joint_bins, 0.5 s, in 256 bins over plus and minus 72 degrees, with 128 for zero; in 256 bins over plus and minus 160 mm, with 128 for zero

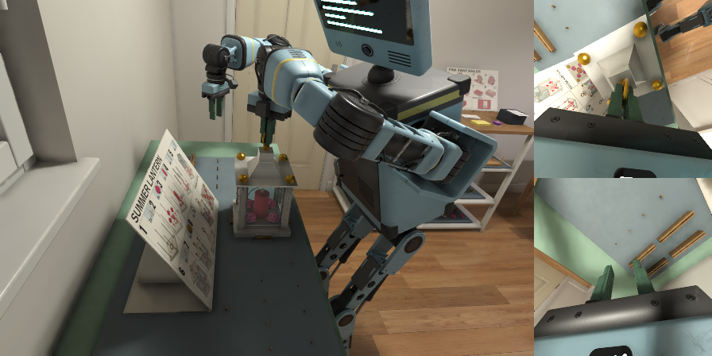R joints 145 59 -119 100 -73 88 79, 479 -364 1092, 0 0 -100, 68 73 0, 33. L joints 129 14 -84 99 110 -97 -52, 400 4 1154, 0 0 -100, -66 75 0, 5. Torso joints 462. Base. Camera 668 771 1514, -30 -81 -51, -95 29 8

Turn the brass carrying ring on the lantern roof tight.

128 128 128 128 128 128 128 76 125 128 132 128 125 125 87 0 128 128 128 128
